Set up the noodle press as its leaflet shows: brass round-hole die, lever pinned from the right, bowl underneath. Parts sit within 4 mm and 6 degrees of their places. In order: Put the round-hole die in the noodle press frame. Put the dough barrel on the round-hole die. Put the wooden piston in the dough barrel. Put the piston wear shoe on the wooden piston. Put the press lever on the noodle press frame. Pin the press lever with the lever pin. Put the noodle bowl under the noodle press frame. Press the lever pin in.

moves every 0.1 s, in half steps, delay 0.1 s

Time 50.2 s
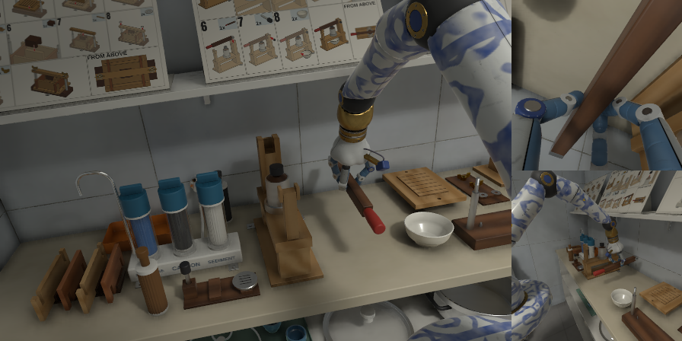C525 R543611455496596528401500487015t500475646i507508642m494508642e557509368

R450416460
R447414463500500500500i499478492m501477492
R444414466
R442418467497498499500t500535479
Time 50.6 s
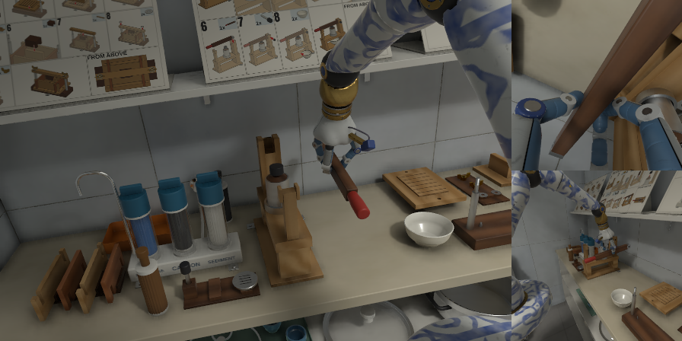C525 R532593446496595530401500488015t500475646i507508642m494508642e555501355

R436422467494498500500
R430426469491498499500
R422438476491498499500
R416456482493496498500
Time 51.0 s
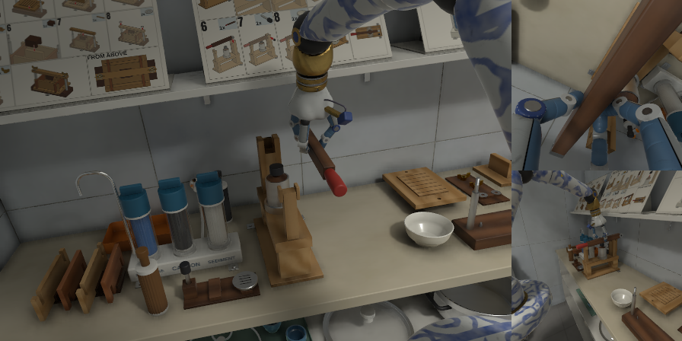C525 R518577439496596527401500486015t500475646i507508642m494508642e554499350

R421478491493496498500
R439496500
R463504504
R484502501
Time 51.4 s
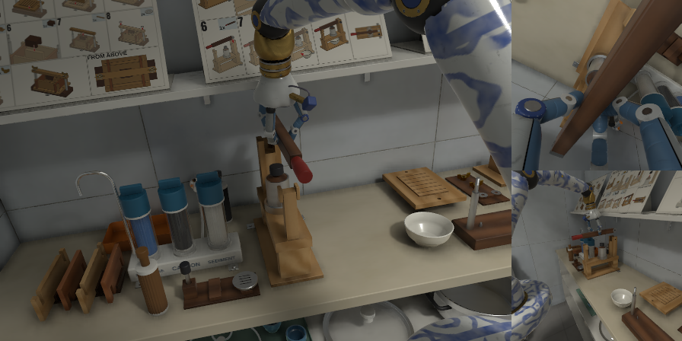C525 R503571437497597522401500484015t500475646i507508642m494508642e547503353

hold
hold
hold
R501500502497500499500
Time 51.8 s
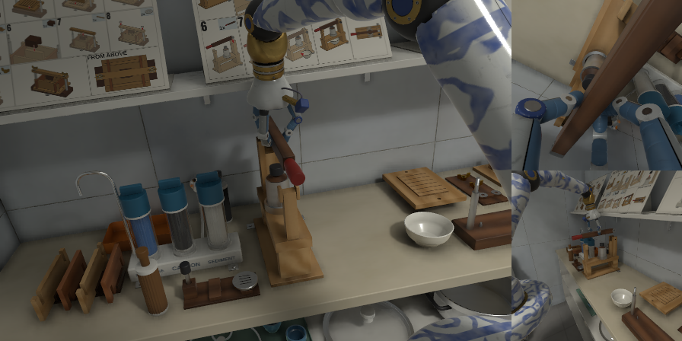C525 R501572437496597522401500484015t500475646i507508642m494508642e545504354

R501504502496502499500
R499506503494502500500
R498506501493500498500
R500510500
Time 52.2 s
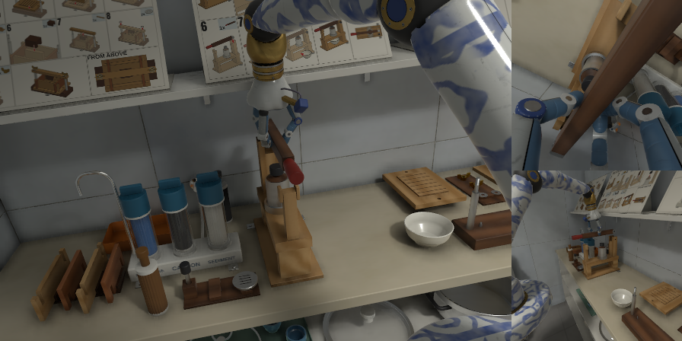C525 R500573437497598519401500485015t500475646i507508642m494508642e545505355

R500514500
R502514499
R502516499
R500522500
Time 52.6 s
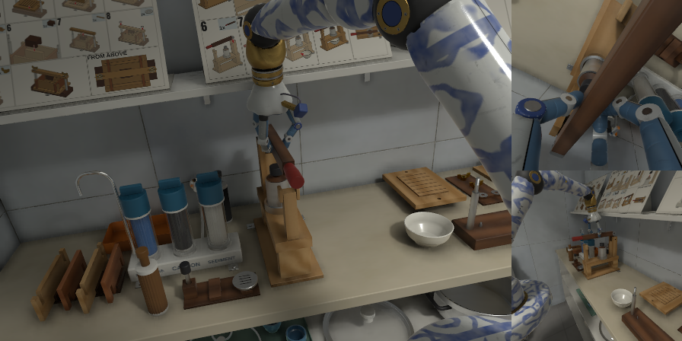C525 R500576437498598518401500485015t500475646i507508642m494508642e544506357

R500530500
R500534500
R502534499e489504499
R500526500
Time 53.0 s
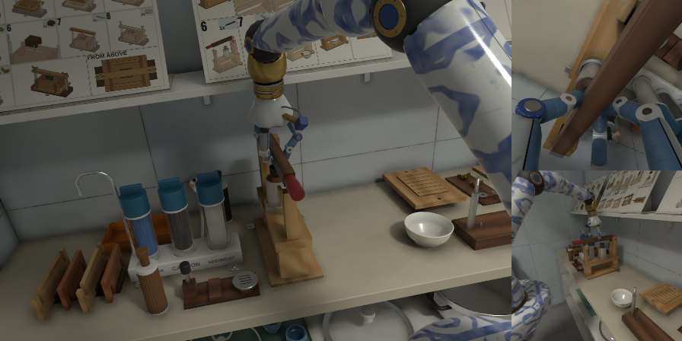C525 R500583438498598518401500485015t500475646i507508642m494508642e543507357

R499518498
hold
R502502499
hold
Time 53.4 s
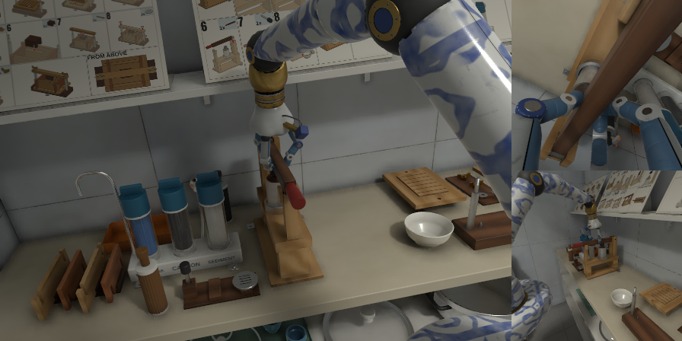C525 R500586437498598518401500485015t500475646i507508642m494508642e542508357

hold
Rt500519491i497492496m503491496
Rt500499500i499500500m501500500
Ri501500500m499500500
Rt500498500i502500500m498500500
Rt500499500i502500500m497500500
Rt500498500i503501500m497501500
Rt500491500i516506503m484506503
Rt500490500i522508504m477508504
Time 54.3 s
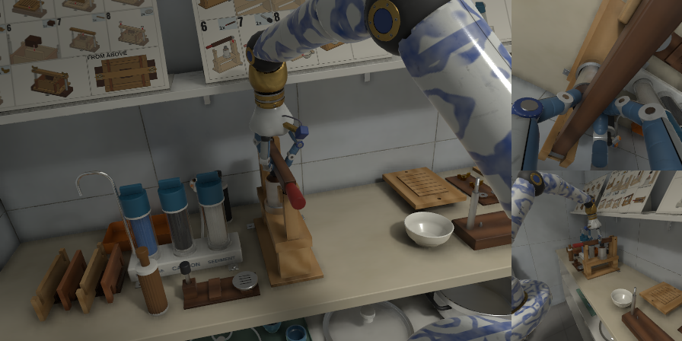C525 R500586437498598518401500485023t500471646i510511642m491511642e542508357

R500500500t500494500i516506503m482506503
Rt500501500m491503502
Rt500504500
Rt500503500i501500501
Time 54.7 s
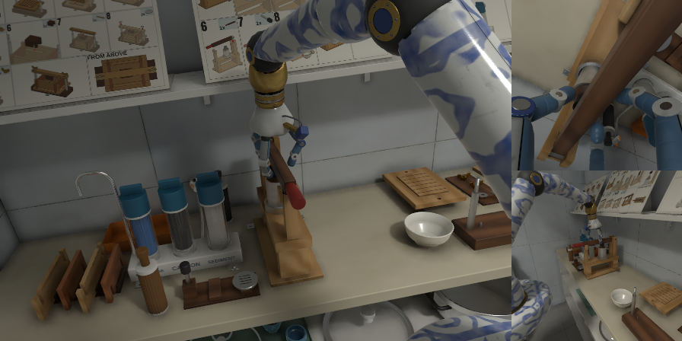C525 R500587437498598518401500485052t500464647i528517646m471517646e542508357

Ri501500501
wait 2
R500478500
R499456498
R489446487500502500500
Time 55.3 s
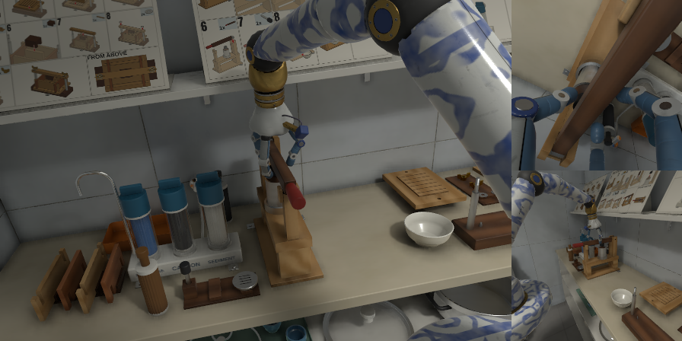C525 R500585438498598518401500485052t500466647i529517647m471518647e542508357

R476448472t500503500i497498500m502498500
R452464453502502499500t500503499i496497499m504497499
R431488435502504499500t500513496i484490494m516490494
R423516429500504500500t500503500i498499500m502498500
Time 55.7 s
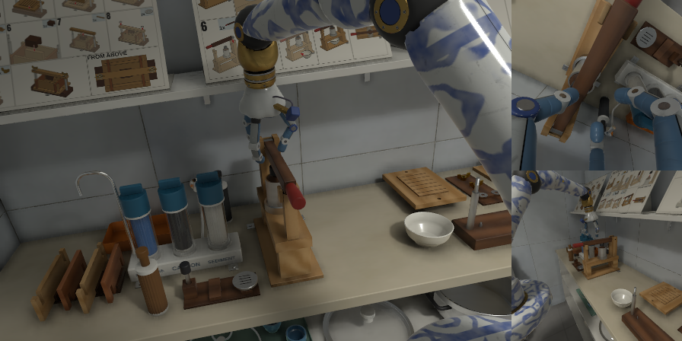C525 R495575432498598518401501486048t500468646i527516647m473516647e542505353

R423540435498504501500t500508498i489494496m510494496
R426560445497504503500t500496502i506503503m494503503
R429572452495502504500m495503502
R435578457495502504500
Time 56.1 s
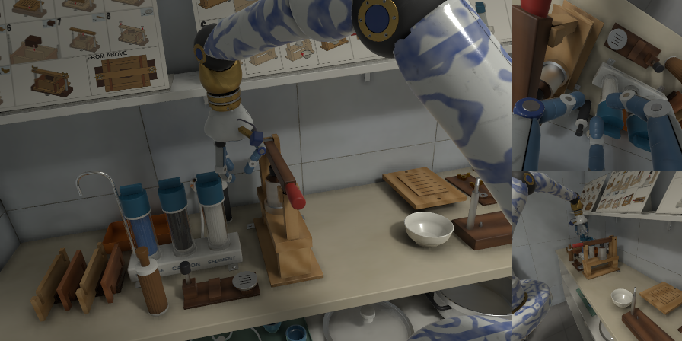C525 R479582418498598518401500489029t500476645i518511644m481511644e535507348

R435582463496504506500
R433582464496504506500i501501500
R431580466494504506500
R432578468496502508500e454546501
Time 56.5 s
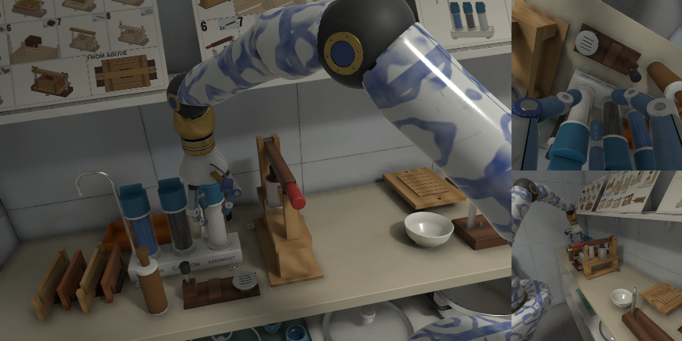C525 R465599410496599514400497492041t500471646i525514647m475514646e526514349

R438572473498502507500e457546498
R451556479498502505500
R466542486
R483522493
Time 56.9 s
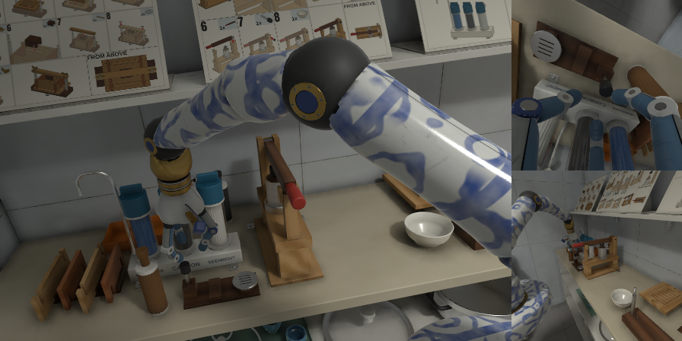C525 R452615404493599512400494494042t500471646i525514647m475514646e517524350

hold
hold
hold
R501516502t500502500i497498500m502499500
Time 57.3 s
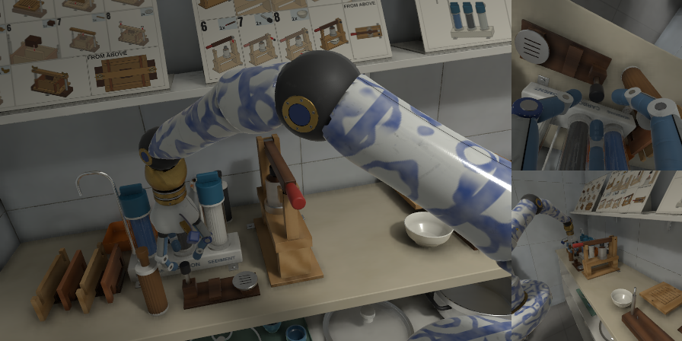C525 R449617403492599511400493494042t500471646i525514647m475514646e516527350

R499532503t500501499i498498499
R499536503t500506498i491495497m508495497
R501530502t500503500i498499500m503499500
R502518499t500504499i495497498m505497498
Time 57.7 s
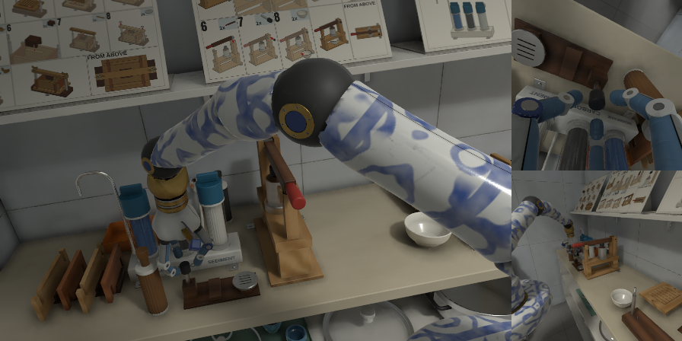C525 R449623403493599511400493494035t500473645i522512646m478513646e514529351

R500506500t500498502i502501502m499501502
Rt500501500i498499500m502499500
Rt500506498i492496497m507496497
Rt500503500i497499500m503498500
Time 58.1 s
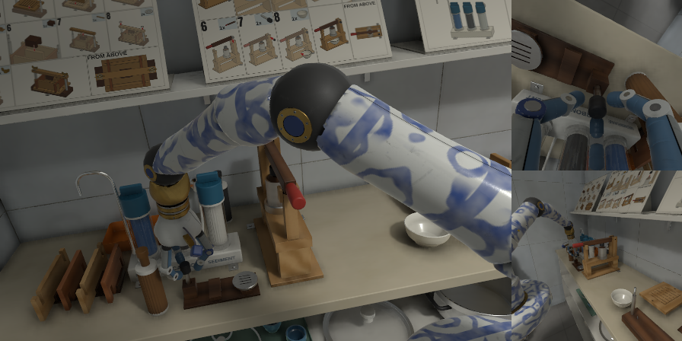C525 R449625403492599511400493494031t500475646i520511646m480511646e514530351

Rt500502501i498499501
Rt500501502m500500502
Rt500503501i499499501m502499501
Rt500504501
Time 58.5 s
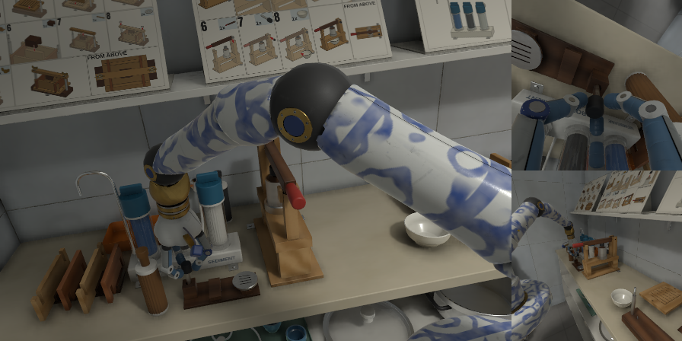C525 R449625403492599511400493494023t500479646i516509646m483509646e514530351

Rt500505498i493496497m507496497
Rt500511495i486492493m513492493
Rt500512494i484490491m516491491
Rt500511494i486492492m513492492
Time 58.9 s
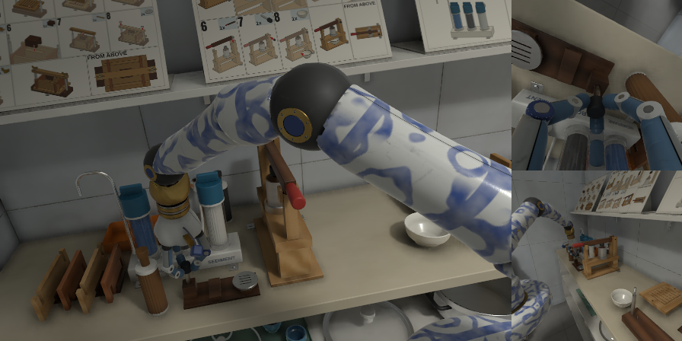C525 R449625403492599511400493494017t500483646i514508646m486508646e514530351

Rt500510495i487493493m512493493
Rt500509495i488493493
Rt500510495i487492493
R500496500t500511495i486492492m513492493
R500478500t500513494i484491491m515491491
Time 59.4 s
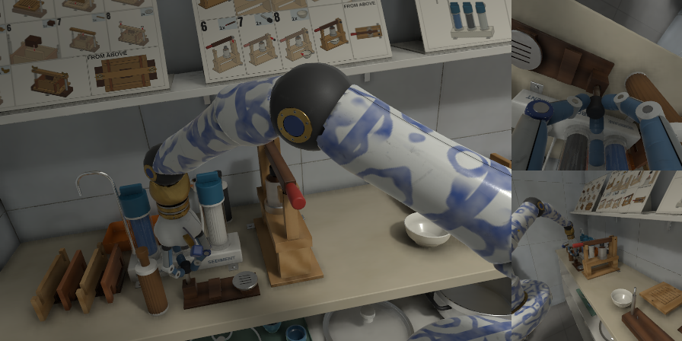C525 R449625403492599511400493494016t500482646i513508646m487508646e514530351

R500458500
R503448501
R508446504499500503500
R521438512498500511500
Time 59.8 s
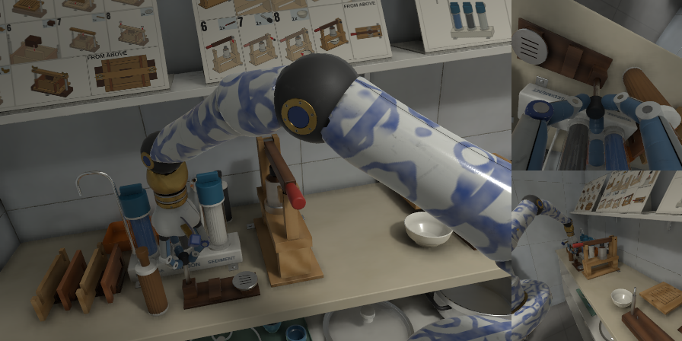C525 R449618403492599512400493494016t500483646i513508646m487507645e516527350

R535430522497498522500
R551420531495498529500
R560416534495498534500
R567416536493498536500
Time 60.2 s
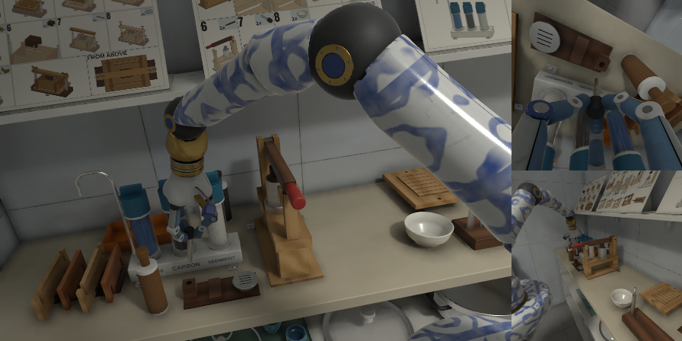C525 R454606406481598510402482494016t500483646i513508646m487507645e528514352

R570418537493498536500
R573422541496498537500e592456504
R577428539496498537500
R582434537496498537500
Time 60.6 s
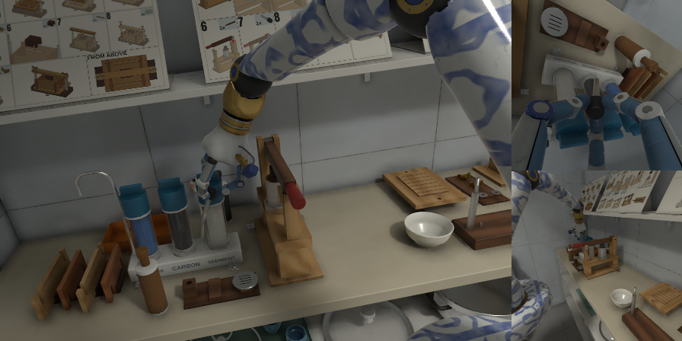C525 R469586415453588507412453494016t500483646i513508646m487507645e549502353

R587442538496498537500
R591450539496498539500
R594456540496498539500
R597466543495498540500
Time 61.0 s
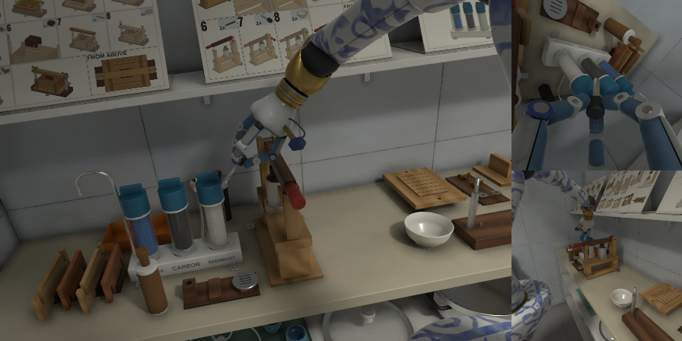C525 R484574422433574505426434494016t500483646i513508646m487507645e566497353

R596478547495498540500
R595490554494498538500
R592502559494498538500
R588514565492498539500
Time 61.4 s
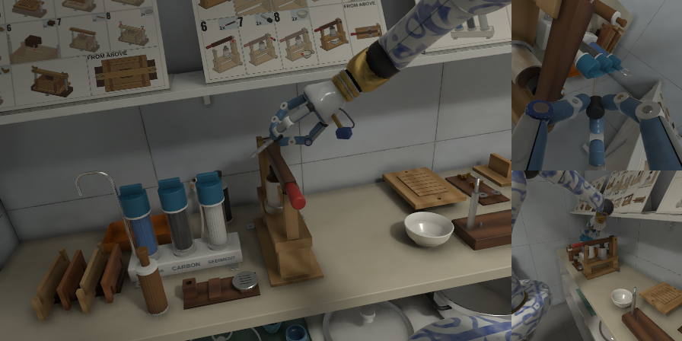C525 R504567431415553503447415496016t500483646i513508646m487507645e577500359

R581524572489498537500e547572588
R571534577489498535500
R560542583489498535500
R549550587489496535500
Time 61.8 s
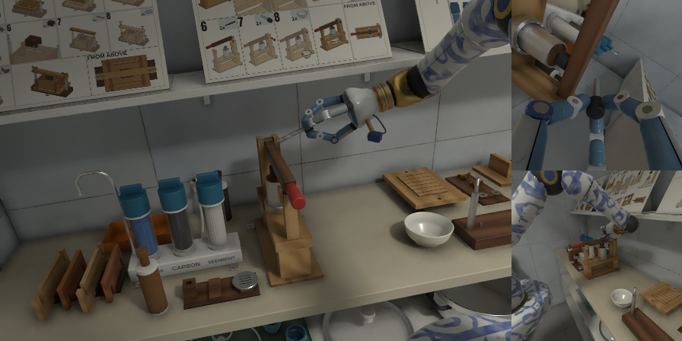C525 R522568446404529500471404500016t500483646i513508646m487507645e587514376

R537556589488496534500
R514562586489498529500
R494564576491498524500
R479556551494498515500
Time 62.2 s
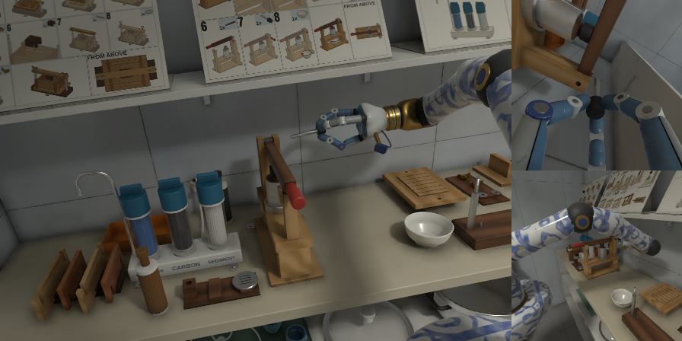C525 R531579466400502496497400508016t500483646i513508646m487507645e594544394

R474540528496500508500
R479520512
hold
hold
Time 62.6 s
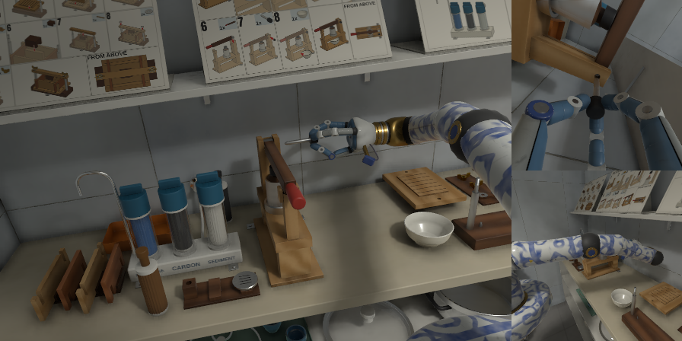C525 R528587474400495495504401511016t500483646i513508646m487507645e589565399

R500502500
Rt500512494i485490491m514491492
hold
hold
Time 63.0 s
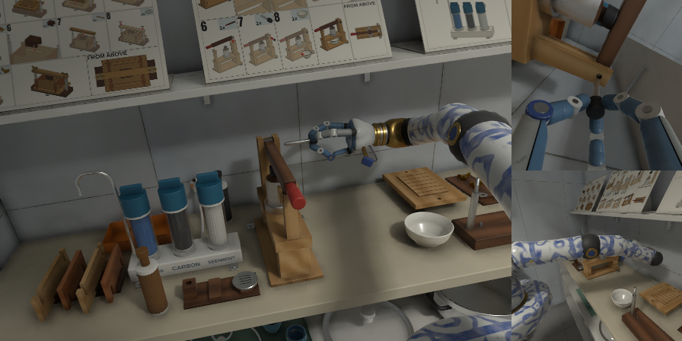C525 R528588474400495495505401511016t500483646i513507646m487507645e589565399

hold
R498500501
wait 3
R497494499
R493490498
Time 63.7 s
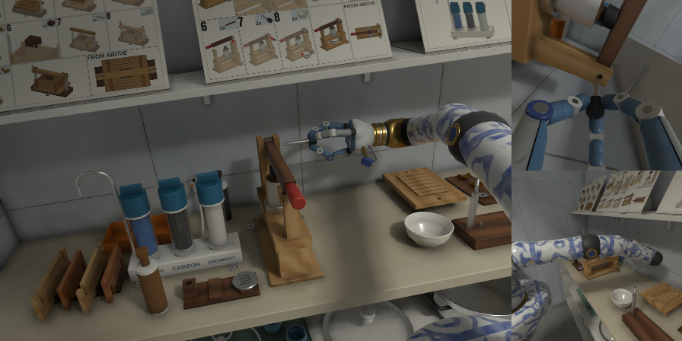C525 R527588474400495495504401511016t500482646i513507646m487507645e589566400

R489492498499500498500
R484496497
R484498497
R484500497
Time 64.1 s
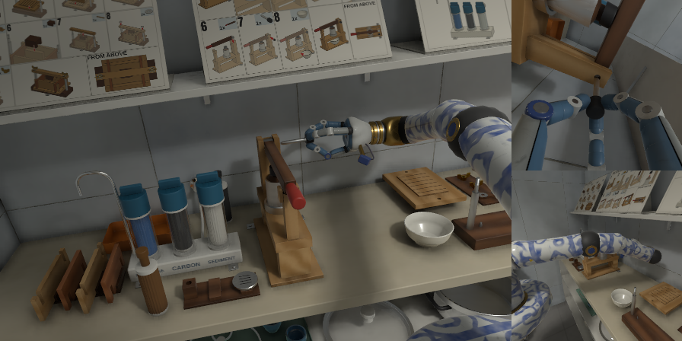C525 R525586474400496495504401511016t500482646i513507646m487507645e588563399

R482500496
R475498496
R468498494502498499500
R464500493501494497500
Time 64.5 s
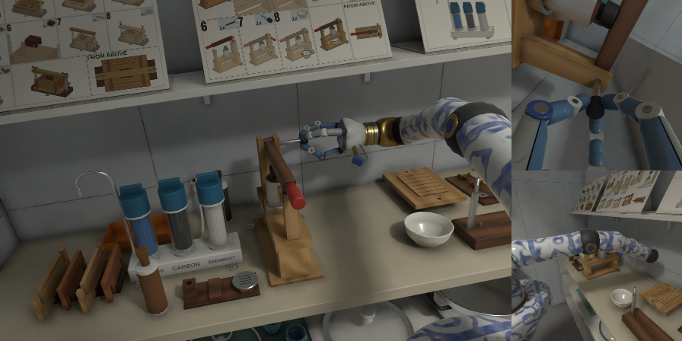C525 R522587473400496495504401511016t500482646i513507646m487507645e587561399

R463500496501490497500
R463498496501490497500
R467498496499490498500
R471498495499492498500
